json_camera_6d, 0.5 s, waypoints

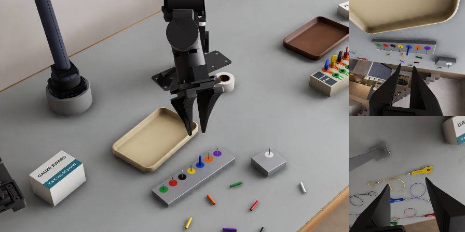R -324 152 949, 2 76 65, 84 -37 40, 75. L 42 25 1144, 20 98 -2, 94 -19 28, 25. Camera 846, -3 -76 -65
{"right": {"position": [-0.324, 0.152, 0.949], "rotation": [-0.540, -0.539, 0.647, 0.841, -0.367, 0.397], "gripper": 0.075}, "left": {"position": [0.042, 0.025, 1.144], "rotation": [-0.274, 0.079, 0.959, 0.941, -0.185, 0.284], "gripper": 0.025}}

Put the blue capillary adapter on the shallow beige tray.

{"right": {"position": [-0.324, 0.152, 0.949], "rotation": [-0.540, -0.539, 0.647, 0.841, -0.367, 0.397], "gripper": 0.075}, "left": {"position": [0.038, 0.034, 1.145], "rotation": [-0.270, 0.083, 0.959, 0.940, -0.191, 0.281], "gripper": 0.025}}
